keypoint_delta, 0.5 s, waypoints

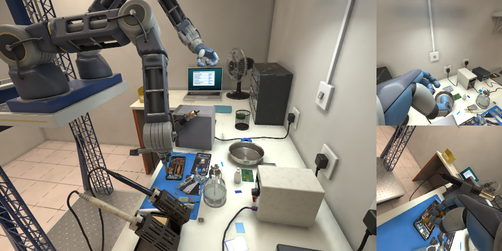R -112 421 548, -1 100 7, -2 -7 100, 0, tips 15 35 103, 21 48 104, 4 47 104, -9 32 49. L 71 127 786, -14 71 -69, -98 0 20, 13, tips 15 -21 90, 14 -58 91, 5 -37 62, -9 -34 55. Camera 516, -3 45 89, 100 6 0

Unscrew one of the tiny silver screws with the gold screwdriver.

R507500507501500500479501481t498509496i498494497m500495498r500500501 L500500500496500501504500499t500500500i500500500m500501500r500500500
